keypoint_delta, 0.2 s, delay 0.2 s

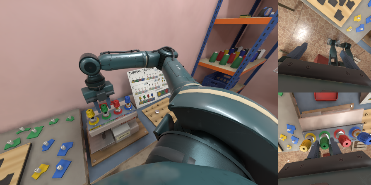R -164 319 303, 0 100 -1, 81 1 58, 36. L -436 228 -158, 0 100 0, 63 0 78, 110. Base. Head -51 37. Camera 1339, 0 60 80, 100 0 0

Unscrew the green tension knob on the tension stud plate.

R500500500528500520472500480 E501500
